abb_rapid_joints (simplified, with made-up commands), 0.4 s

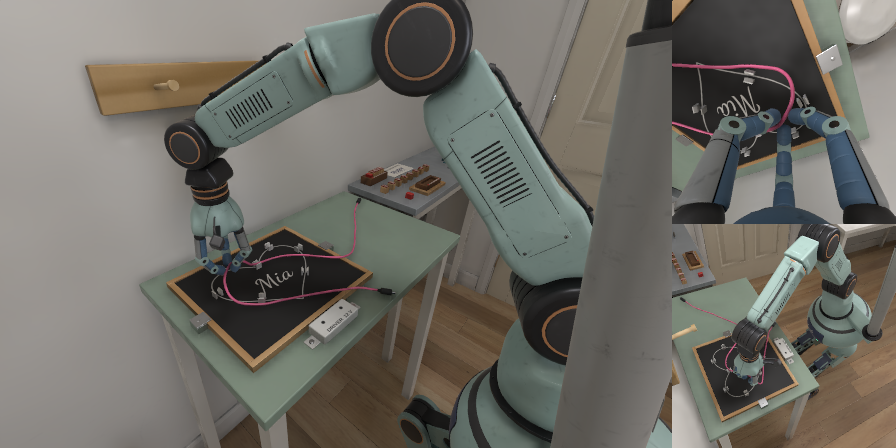R joints -24 22 87 -9 61 -2, 482 199 876, 2 -6 -100, 87 50 -1, 11, tips 0 -13 147, 13 7 147, -12 7 147. Torso joints 129. Base. Camera -10 448 1271, 56 -66 -50, -75 -66 3
MoveAbsJ [-24.3,22.4,86.7,-9.4,60.8,-1.5], v10, fine, tool0;
g_MoveTo 11.5;
Set_thumb [0.0,-13.1,147.0];
Set_index [12.5,7.4,146.6];
Set_middle [-11.6,6.9,146.9];
Set_torso [128.6];
Set_base [0.0,0.0,0.0];

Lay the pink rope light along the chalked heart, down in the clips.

g_MoveTo 0.0;
Set_thumb [0.0,-3.2,146.7];
Set_index [5.5,3.5,146.7];
Set_middle [-3.5,2.0,146.8];
Set_base [-0.1,-0.1,0.0];
